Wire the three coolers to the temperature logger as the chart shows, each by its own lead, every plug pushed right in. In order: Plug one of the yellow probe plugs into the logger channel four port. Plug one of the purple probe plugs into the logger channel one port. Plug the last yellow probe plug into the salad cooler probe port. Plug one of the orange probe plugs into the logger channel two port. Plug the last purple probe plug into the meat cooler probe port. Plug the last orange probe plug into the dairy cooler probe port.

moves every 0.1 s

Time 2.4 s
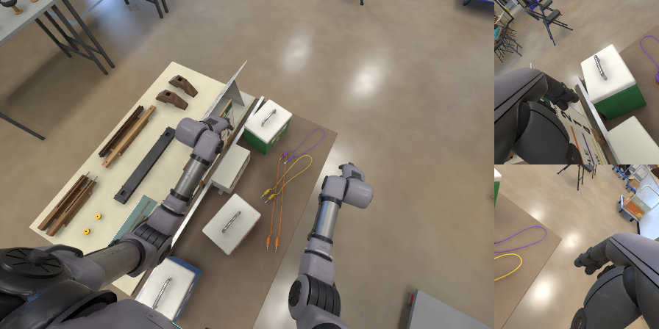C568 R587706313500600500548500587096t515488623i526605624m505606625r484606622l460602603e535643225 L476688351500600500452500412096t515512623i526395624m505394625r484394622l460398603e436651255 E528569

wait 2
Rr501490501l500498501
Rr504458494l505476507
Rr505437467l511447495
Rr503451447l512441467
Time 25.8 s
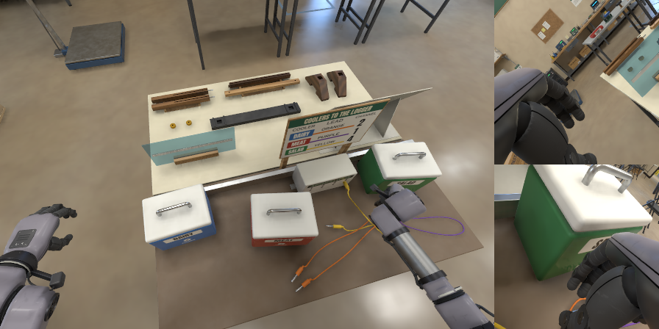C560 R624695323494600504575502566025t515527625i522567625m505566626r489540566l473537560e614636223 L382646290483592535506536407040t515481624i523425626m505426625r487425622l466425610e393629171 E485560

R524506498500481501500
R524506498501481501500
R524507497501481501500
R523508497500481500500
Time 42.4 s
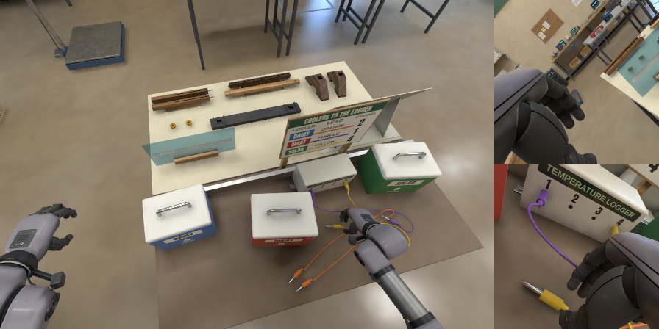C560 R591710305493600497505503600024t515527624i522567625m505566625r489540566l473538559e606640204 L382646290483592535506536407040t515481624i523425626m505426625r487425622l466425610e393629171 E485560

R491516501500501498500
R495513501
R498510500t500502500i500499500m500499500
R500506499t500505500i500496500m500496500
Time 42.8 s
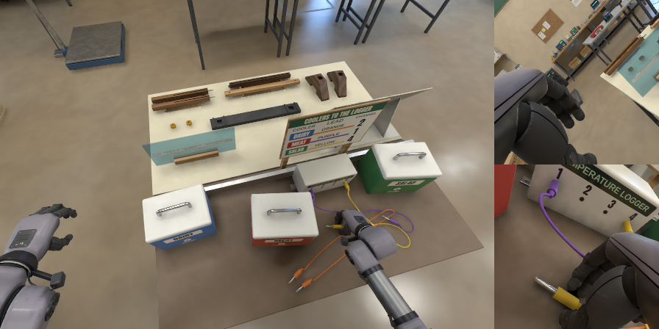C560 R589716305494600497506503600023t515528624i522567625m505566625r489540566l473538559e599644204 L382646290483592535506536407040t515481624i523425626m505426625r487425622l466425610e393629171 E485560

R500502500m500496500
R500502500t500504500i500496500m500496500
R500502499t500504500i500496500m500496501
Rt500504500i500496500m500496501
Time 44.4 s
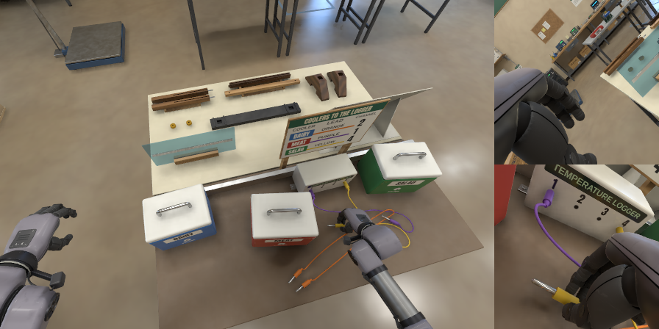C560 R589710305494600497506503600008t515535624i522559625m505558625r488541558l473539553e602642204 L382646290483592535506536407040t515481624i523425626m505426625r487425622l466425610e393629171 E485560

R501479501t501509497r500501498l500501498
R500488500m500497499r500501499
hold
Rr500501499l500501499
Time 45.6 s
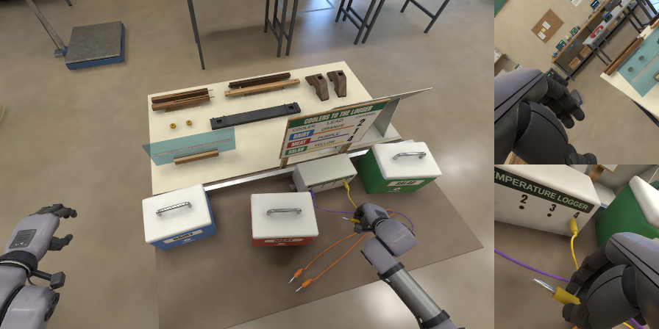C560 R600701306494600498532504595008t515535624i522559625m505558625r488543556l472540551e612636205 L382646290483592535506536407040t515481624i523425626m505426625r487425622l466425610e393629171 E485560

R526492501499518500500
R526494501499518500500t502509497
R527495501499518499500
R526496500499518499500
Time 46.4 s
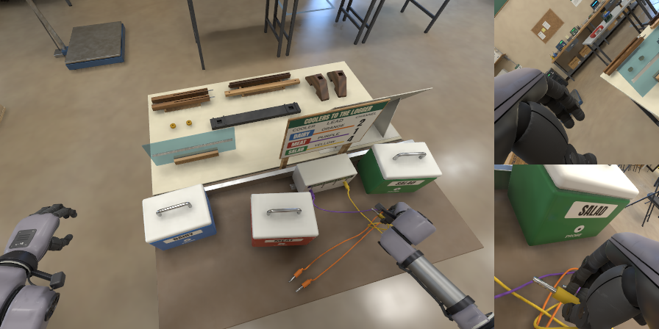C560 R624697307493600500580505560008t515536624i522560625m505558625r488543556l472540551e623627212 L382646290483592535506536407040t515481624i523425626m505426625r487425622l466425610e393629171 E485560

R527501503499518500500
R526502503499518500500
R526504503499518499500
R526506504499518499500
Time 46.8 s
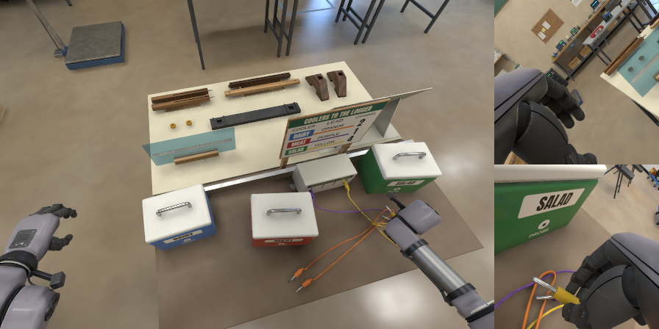C560 R636698308493600500593506536008t515536624i522560625m505558625r488543556l472540551e623627218 L382646290483592535506536407040t515481624i523425626m505426625r487425622l466425610e393629171 E485560

R526507505499518500500
R525509506499518500500t501511497i499494498m500495498
R523510507500518499500t501509497m500496498
R520512507500518499500t501511497m500495498
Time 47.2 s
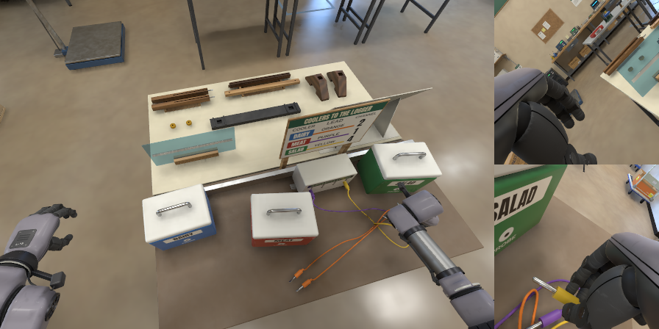C560 R646702310493600501599507512008t515536624i522560625m505558625r488543556l472540551e619631226 L382646290483592535506536407040t515481624i523425626m505426625r487425622l466425610e393629171 E485560

R517511506499514500500t502512497i499493498
R512508505499510500500t502513496m500494498
R506504503500506499500
Rt501510497m500495498
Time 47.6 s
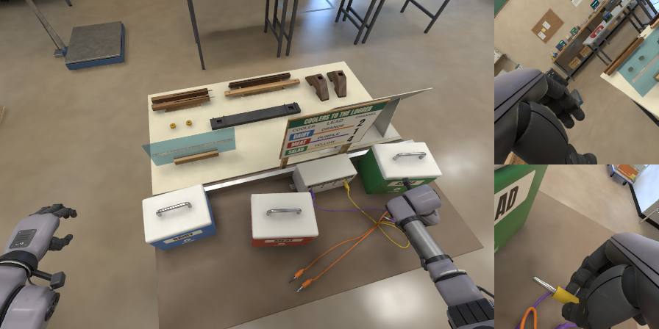C560 R651705312493600502600507495008t516536624i522560625m505558625r488543556l472540551e614634233 L382646290483592535506536407040t515481624i523425626m505426625r487425622l466425610e393629171 E485560

Rt501508497i500494498m500496498
hold
hold
Ri500495498m500497498
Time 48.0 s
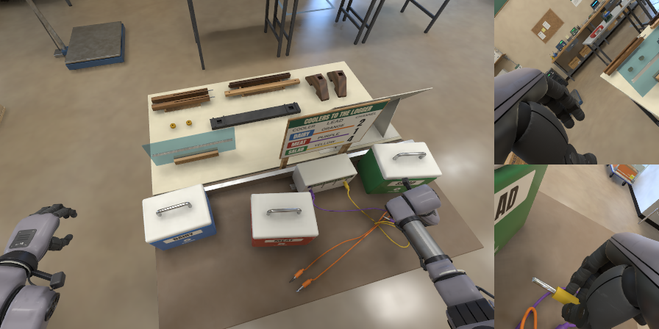C560 R651705312494600502600506496008t515535624i522559625m505558625r488543556l472540551e614634233 L382646290483592535506536407040t515481624i523425626m505426625r487425622l466425610e393629171 E485560

R501500506500499500500
R502500518501497500500
R502500527501496500500
R501500529501497500500
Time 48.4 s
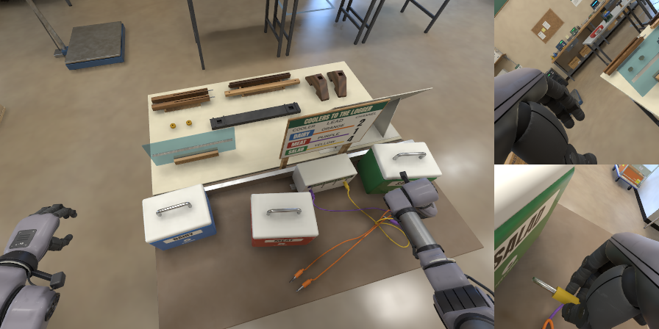C560 R652705321493600502600507500008t515535624i522559625m505558624r488543556l472540551e610635240 L382646290483592535506536407040t515481624i523425626m505426625r487425622l466425610e393629171 E485560

R500500525501498500500t501511497i500494498m500496498
R499499521t501512496i499493498m500495498
R499500513t501511497i500494498m500496499
R500500506t501508498i500495499m500497499
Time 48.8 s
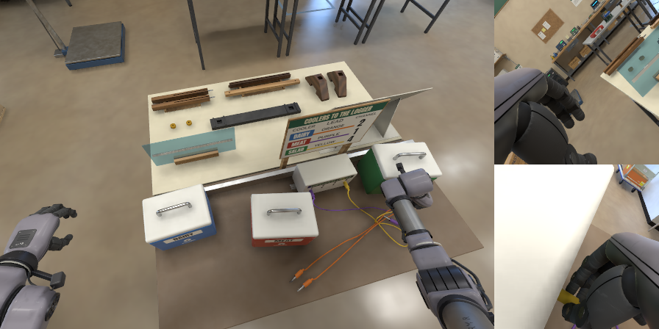C560 R652705328493600503600507501008t515536624i522560625m505558625r488543556l472540551e605636250 L382646290483592535506536407040t515481624i523425626m505426625r487425622l466425610e393629171 E485560

hold
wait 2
Rt502516495i499491497m500493497r500500501l500500501
R500500501t503525489i499486494m500489494
R499498505t503527488i499485494m500488494
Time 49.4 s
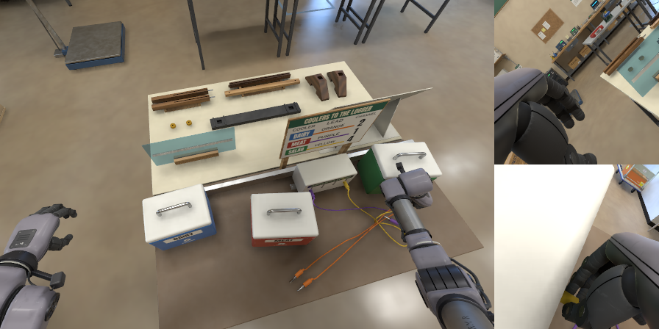C560 R652705328493600503600507501007t515536624i522559625m505557624r488543556l472540551e604636250 L382646290483592535506536407040t515481624i523425626m505426625r487425622l466425610e393629172 E485560

R498497508t503527488i499484494m500487494
R497496512t504529487i499483493m500486493r500500499
R496496517t505532484i498481492m500484492l500500499
R495496521t506536481i498479491m500483491
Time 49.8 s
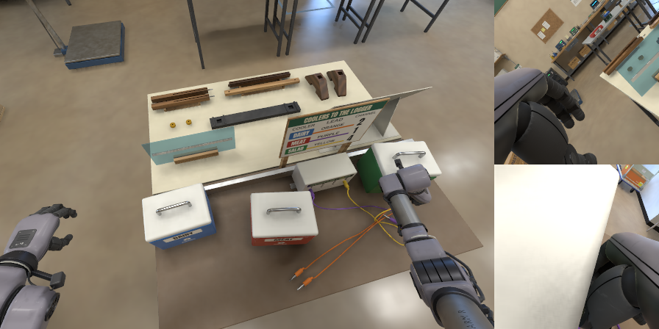C560 R651705331493600502600507500006t514537624i522559625m505557625r488543556l472540551e602635255 L382646290483592534506536407040t515481624i523425626m505426625r487425622l466425610e393629172 E485560

R496495522t506537480i498478490m500482490
R496495520t506538479i498479491
hold
hold
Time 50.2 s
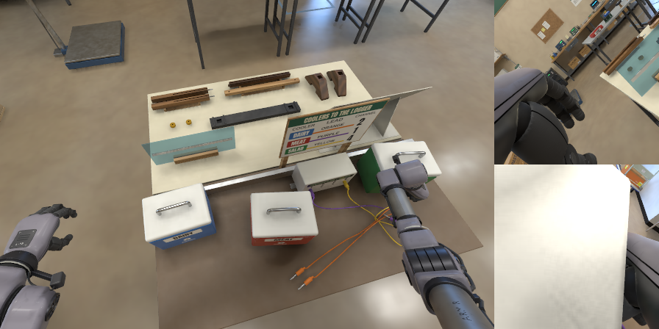C560 R651705334493600501600507500005t514538624i522560626m505558625r488543556l472540551e599634260 L382646290483592534506536407040t515481624i523425626m505426625r487425622l466425610e393629172 E485560

hold
R498497507
R499498504
R498497507
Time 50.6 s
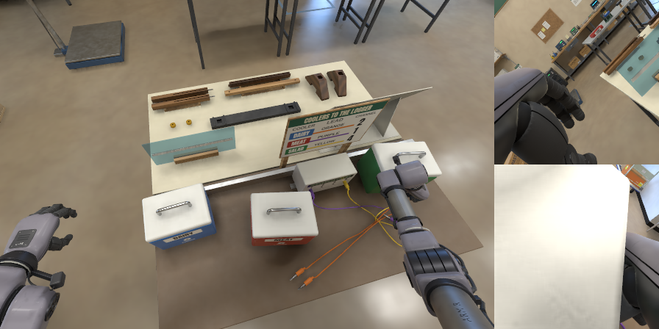C560 R651705334493600502600507500005t514538624i522560626m505558625r488543556l472540551e600634259 L382646290483592535506536407040t515481624i523425626m505426625r487425622l466425610e393629172 E485560

R496495512
R495495514
R495494515
hold
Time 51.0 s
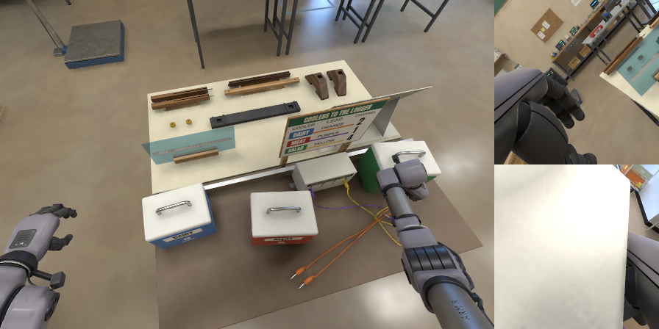C560 R651705335494600501600506500005t514538624i522560626m505558625r488543556l472540551e598633261 L382646290483592534506536407040t515481624i523425626m505426625r487425622l466425610e393629172 E485560

hold
hold
hold
R498495511
R498495510t505529486i499483493m500486493
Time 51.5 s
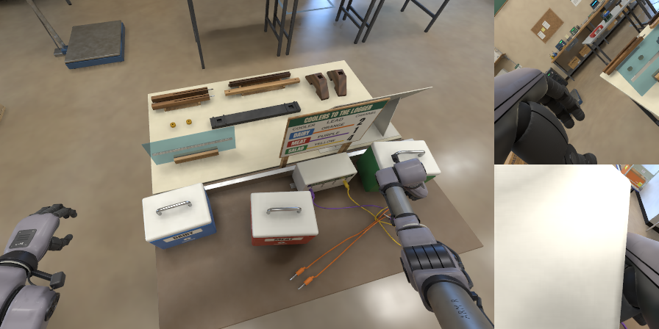C560 R651705335494600501600506500005t514538624i522560626m505558625r488543556l472540551e598633262 L382646290483592534506536407040t515481624i523425626m505426625r487425622l466425610e393629172 E485560

R500497505t501510496i500494498m500495498
R501499499t500499500i500501500m500501500
R501500499
R501498498i500501500
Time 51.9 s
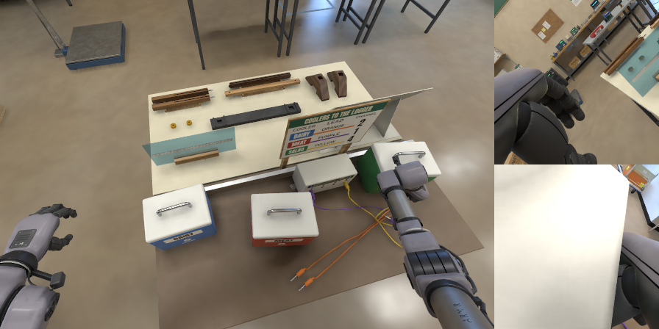C560 R651705335493600503600507501009t514536624i522562626m505559625r488543556l472540551e600634258 L382646290483592535506536407040t515481624i523425626m505426625r487425622l466425610e393629172 E485560

R501488494t500500499m500501500
R502477486t500498500i500503500m500503500
R504471474t500492500i501506500m500507500r500499503l500499503
R503470466t500492501r500499505l500499504
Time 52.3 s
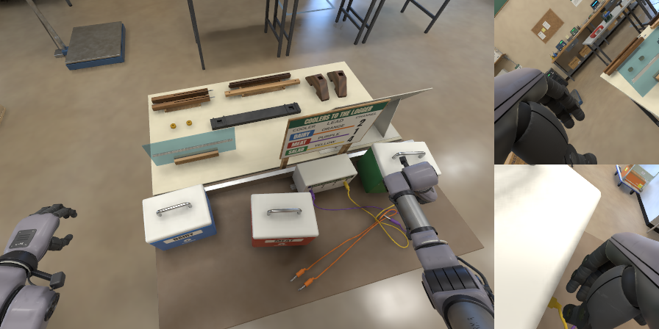C560 R652696328494600504600506501015t514533624i522565626m505563625r488542556l472540551e609634247 L382646290483592535506536407040t515481624i523425626m505426625r487425622l466425610e393629171 E485560

R502478467i500502499r500499506l500499504
R501488473t501497500r500499506l500499505
R500495485r500499505
Rt501499500l500499504
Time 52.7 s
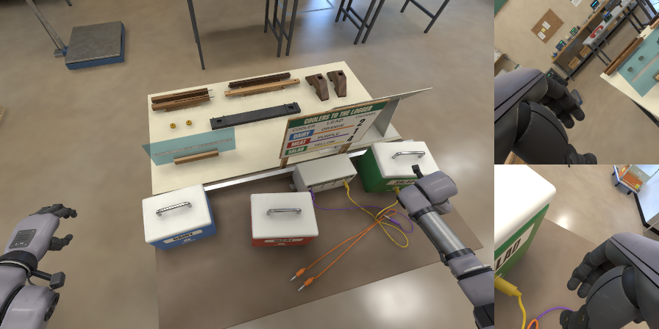C560 R652690317494600503600506501024t515528624i522567625m505566625r489541564l473539557e622626234 L382646290483592535506536407040t515481624i523425626m505426625r487425622l466425610e393629172 E485560

R500500499
Rr500500501
R500500499 B499500500
B490501500
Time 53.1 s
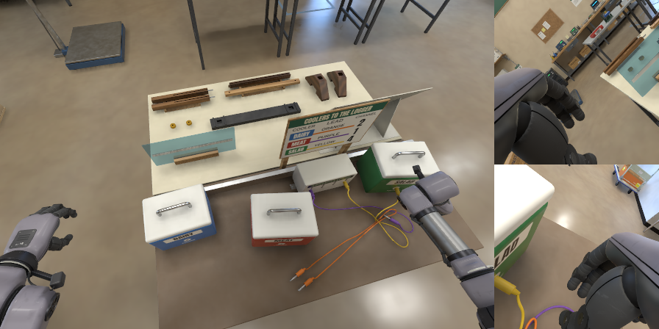C560 R652690317493600503600507501024t515527624i522567625m505566625r489540566l473538560e623626233 L382646290483592535506536407040t515481624i523425626m505426625r487425622l466425610e393629171 E485560

B475502500
B461503499
B454504499
B457504499
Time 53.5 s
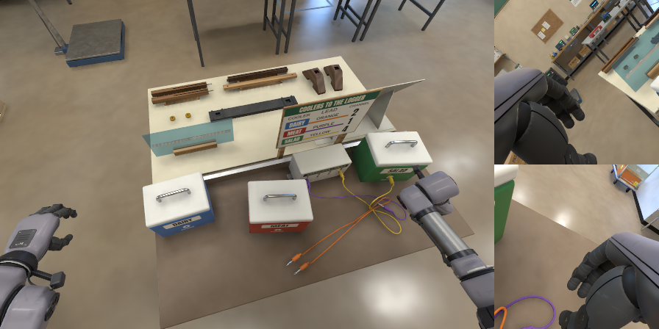C560 R652690317493600503600507501024t515527624i522567625m505566625r489540566l473538560e623626234 L382646290483592534506536407040t515481624i523425626m505426625r487425622l466425610e393629172 E485560

B467503499
B484501499
hold
hold
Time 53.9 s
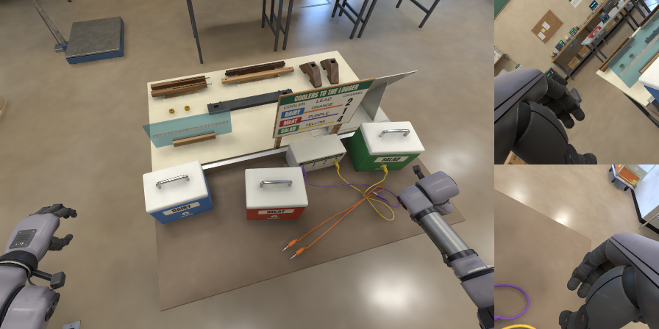C560 R652690317493600503600507501024t515527624i522567625m505566625r489540566l473538560e623626233 L382646290483592535506536407040t515481624i523425626m505426625r487425622l466425610e393629171 E485560

hold
hold
hold
hold
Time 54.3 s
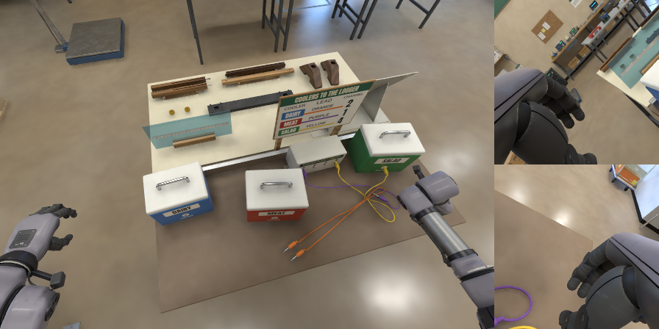C560 R652690317493600503600507501024t515527624i522567625m505566625r489540566l473538560e623626233 L382646290483592535506536407040t515481624i523425626m505426625r487425622l466425610e393629171 E485560

R492501498500495500500
R483502495500490500500
R476504492500486500500
R471504491501483500500
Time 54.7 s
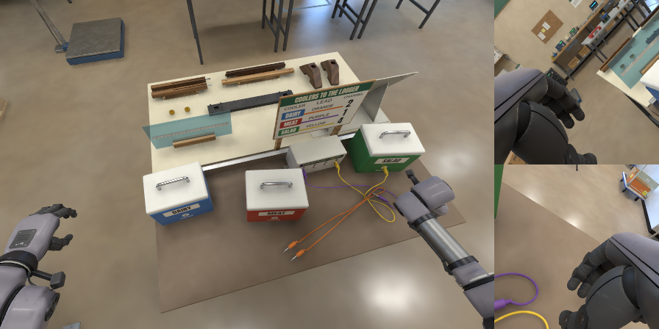C560 R646691315493600502599506514024t515527624i522567625m505566625r489540566l473538560e624626229 L382646290483592535506536407040t515481624i523425626m505426625r487425622l466425610e393629171 E485560

R468504490501482500500
R469504489501482500500
R469504490501481501500
R469504489500481501500
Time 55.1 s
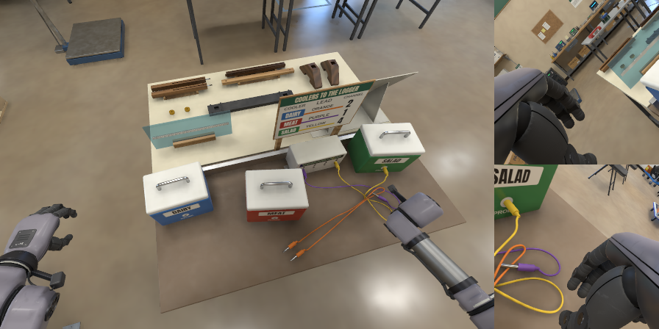C560 R632692311493600502591506541024t515527624i522567625m505566625r489540566l473538560e625626219 L382646290483592535506536407040t515481624i523425626m505426625r487425622l466425610e393629171 E485560

R469503489500482500500
R468503489501481500500
R469504489501481501500
R470504489500482501500
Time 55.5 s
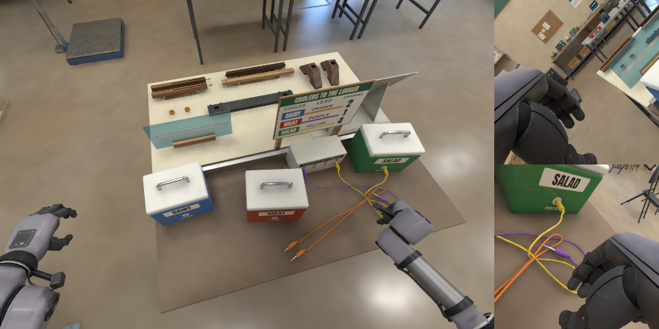C560 R618694306493600500575505566024t515527624i522567625m505566625r489540566l473538560e622628211 L382646290483592535506536407040t515481624i523425626m505426625r487425622l466425610e393629172 E485560

R469504489500482501500
R469504490501482501500
R469503490501482501500
R469504489500481501500
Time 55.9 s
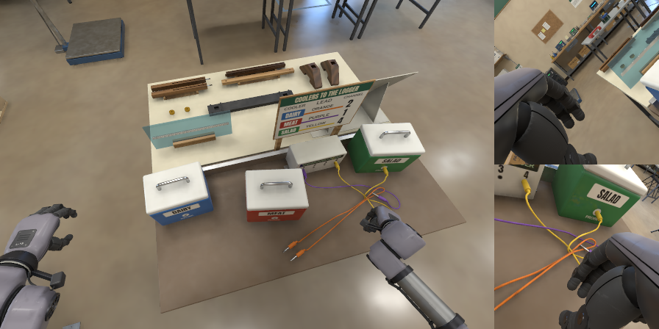C560 R604695301493600499554505584024t515527624i522567625m505566625r489540566l473538560e617631203 L382646290483592535506536407040t515481624i523425626m505426625r487425622l466425610e393629172 E485560

R469504490500481501500
R468504490501481501500
R468504490501482501500
R468505491500482501500
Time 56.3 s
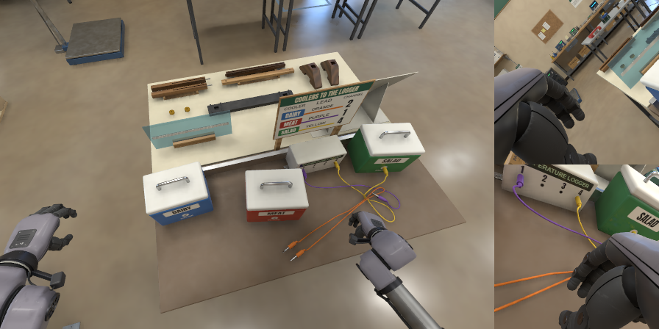C560 R591697298493600498531504595024t515527624i522567625m505566625r489540566l473538560e609636196 L382646290483592535506536407040t515481624i523425626m505426625r487425622l466425610e393629172 E485560

R469505492500482501500
R468505492500481501500
R468505493500481501500
R468505494500481501500
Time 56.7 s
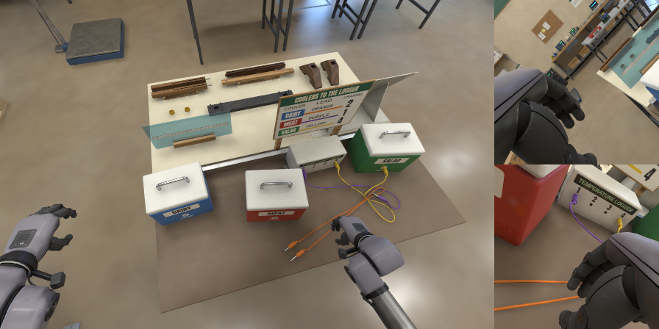C560 R576699294493600496501504600024t515527624i522567625m505566625r489540566l473538560e598641193 L382646290483592535506536407040t515481624i523425626m505426625r487425622l466425610e393629172 E485560

R467505495500481501500
R467506495500481501500
R467507496500481501500
R469508498500482501500
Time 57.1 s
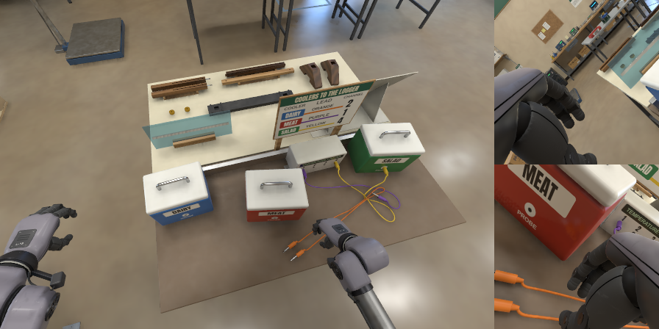C560 R561702292494600494472504596024t515527624i522567625m505566625r489540566l473538560e586647192 L382646290483592535506536407040t515481624i523425626m505426625r487425622l466425610e393629172 E485560

R469508500500482501500
R470508501500482501500
R475507502500485501500
R482505502500489501500
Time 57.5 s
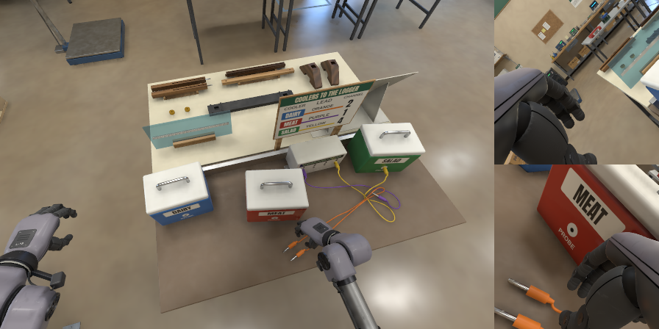C560 R549706292495600493448503586024t515527624i522567625m505566625r489540566l473538560e575651196 L382646290483592535506536407040t515481624i523425626m505426625r487425622l466425610e393629172 E485560

R490503500
R497501500
R500500500500500500500
hold
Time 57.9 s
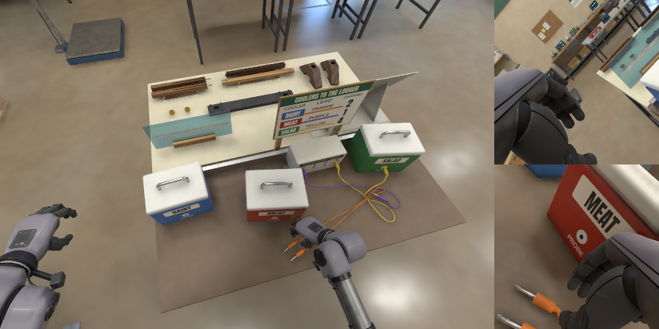C560 R546706292495600493444503583024t515527624i522567625m505566625r489540566l473538560e573651197 L382646290483592535506536407040t515481624i523425626m505426625r487425622l466425610e393629172 E485560

R500501500
R497509497500500499500
R494516494501499498500
R493517494502499498500
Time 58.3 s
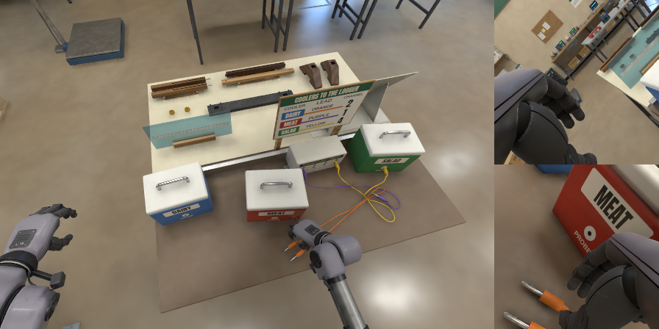C560 R544711291496600494444503582024t515527624i522567625m505566625r489540566l473538560e570651196 L382646290483592535506536407040t515481624i523425626m505426625r487425622l466425610e393629171 E485560

R495515495
R497513497
R499511499t500501500m500499500
R500506500t500504500i500497500m500495500
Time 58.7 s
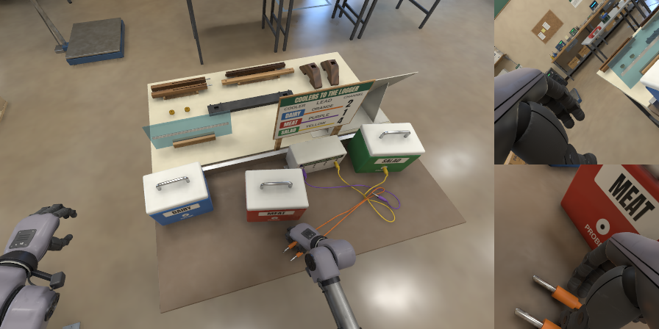C560 R543716290497600494444503583023t515528624i522567625m505565625r489540566l473538560e567652195 L382646290483592535506536407040t515481624i523425626m505426625r487425622l466425610e393629172 E485560

R500503500t500504500
R501502500500500499500t500504500i500496500m500496500
R501502499t500504500i500496500m500496500
Rm500497501
